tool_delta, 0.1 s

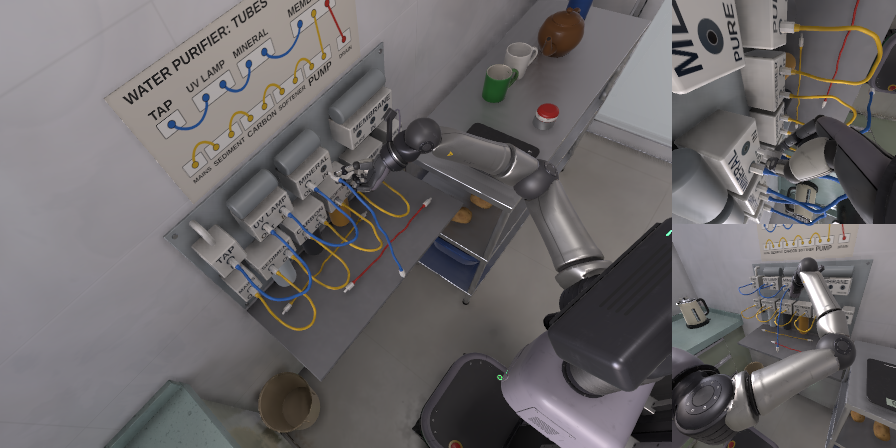R -87 649 513, -100 -2 -7, -1 99 -10, 3, tips 14 28 104, 13 50 106, 6 37 52, -8 37 47. Base. Camera 1786, -13 85 51, 99 15 0

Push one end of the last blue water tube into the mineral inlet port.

R500500500500500500497t502510497i502490496m500500500r500500501 B500500500
